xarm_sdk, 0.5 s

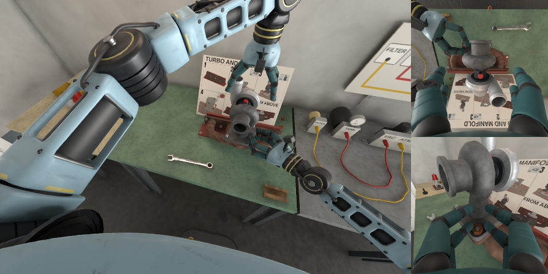R 483 -100 177, 67 72 -17, 73 -68 -1, 19, tips 19 -18 131, 19 17 131, -19 16 131, -19 -19 131. L 528 -44 349, 1 0 -100, 9 100 1, 112, tips 19 66 131, 19 -66 131, -19 -66 131, -19 66 131. Base. Head 11 54. Camera 123 12 633, 57 12 -81, 20 -98 0
right.set_servo_cartesian([482.9, -100.1, 177.0, -177.9, -80.0, 45.2])
right.set_gripper_position(142)
right.move_thumb(18.6, -17.5, 130.6)
right.move_index(18.6, 17.3, 130.9)
right.move_middle(-18.6, 15.8, 130.9)
right.move_ring(-18.6, -19.4, 131.3)
left.set_servo_cartesian([528.4, -44.0, 349.0, 179.6, 0.8, 174.6])
left.set_gripper_position(850)
left.move_thumb(18.5, 65.8, 131.4)
left.move_index(18.6, -65.9, 131.4)
left.move_middle(-18.6, -66.2, 130.9)
left.move_ring(-18.6, 66.2, 131.1)
base.move(0.0, 0.0, 0.0)
head.move(11.5, 54.1)

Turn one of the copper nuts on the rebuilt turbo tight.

right.set_servo_cartesian([471.4, -89.0, 176.8, -178.2, -80.1, 45.3])
right.move_index(18.6, 17.9, 131.1)
right.move_middle(-18.6, 16.4, 130.9)
right.move_ring(-18.6, -15.4, 131.3)
left.set_servo_cartesian([529.8, -44.8, 348.2, 179.6, 0.7, 174.6])
left.move_index(18.6, -65.8, 131.5)
left.move_middle(-18.6, -66.6, 130.7)
left.move_ring(-18.6, 66.7, 130.7)
base.move(0.1, 0.0, 0.0)
